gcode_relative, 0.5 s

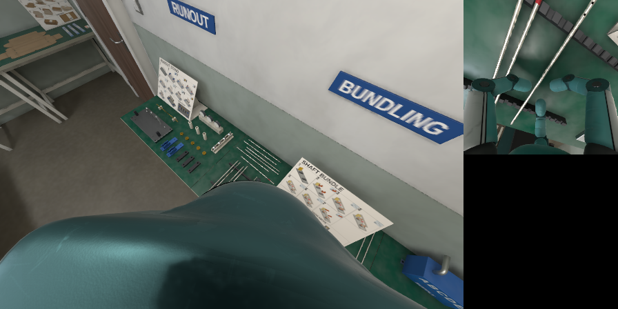R 297 -54 808, 0 0 -100, -45 -90 0, 34, tips 0 -26 137, 22 13 137, -22 13 137. Base. Camera 92 17 1714, 46 13 -88, 27 -96 0

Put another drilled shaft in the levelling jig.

G91 G1 X0.8 Y1.4 Z-9.7 A0.0 B0.0 C0.0 S23.5
M100 (thumb) 0.0 5.3 -0.1
M100 (index) -4.9 -3.0 0.0
M100 (middle) 3.8 -3.1 0.1
